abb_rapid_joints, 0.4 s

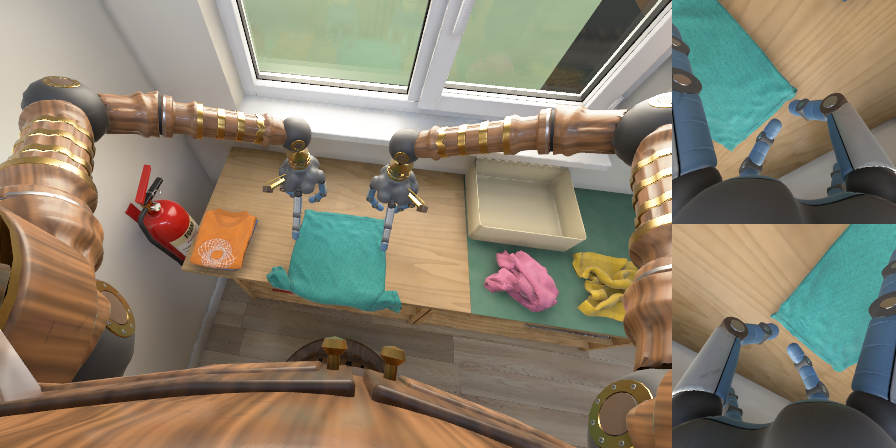R joints 27 83 -121 99 77 -60 -12, 616 -75 974, 0 0 -100, 2 100 0, 24, tips 0 -24 178, 146 0 158, 0 20 177, -145 0 159. L joints 44 79 -118 103 71 -66 -23, 611 191 974, 0 0 -100, -1 100 0, 22, tips 0 23 177, 145 0 159, 0 -19 176, -144 0 159. Torso joints 570. Base. Camera 103 11 1795, 46 7 -88, 15 -99 0
T_ROB_R: MoveAbsJ [27.3,83.1,-121.5,98.6,76.7,-60.1,-12.2], vmax, fine, tool0;
T_ROB_R: g_MoveTo 24.5;
T_ROB_R: Set_thumb [0.0,-23.8,177.8];
T_ROB_R: Set_index [146.0,0.1,157.6];
T_ROB_R: Set_middle [-0.2,20.3,177.2];
T_ROB_R: Set_ring [-144.6,-0.2,158.9];
T_ROB_L: MoveAbsJ [43.5,78.9,-118.4,102.9,71.3,-65.6,-23.4], vmax, fine, tool0;
T_ROB_L: g_MoveTo 22.2;
T_ROB_L: Set_thumb [0.0,23.1,177.5];
T_ROB_L: Set_index [144.5,0.1,159.0];
T_ROB_L: Set_middle [-0.2,-18.7,176.2];
T_ROB_L: Set_ring [-143.7,0.2,159.3];
Set_torso [569.6];
Set_base [0.0,0.0,0.0];

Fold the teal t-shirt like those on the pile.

T_ROB_R: MoveAbsJ [25.8,82.8,-120.8,95.7,78.1,-60.7,-14.5], vmax, fine, tool0;
T_ROB_R: g_MoveTo 30.0;
T_ROB_R: Set_thumb [0.0,-25.2,179.2];
T_ROB_R: Set_index [146.2,0.0,157.6];
T_ROB_R: Set_middle [-0.2,24.5,179.0];
T_ROB_R: Set_ring [-146.9,-0.2,157.3];
T_ROB_L: MoveAbsJ [42.2,78.6,-117.5,100.6,72.3,-65.8,-25.1], vmax, fine, tool0;
T_ROB_L: g_MoveTo 30.1;
T_ROB_L: Set_thumb [0.0,24.9,179.2];
T_ROB_L: Set_index [146.2,0.1,157.8];
T_ROB_L: Set_middle [-0.3,-24.9,178.7];
T_ROB_L: Set_ring [-145.5,0.2,157.6];
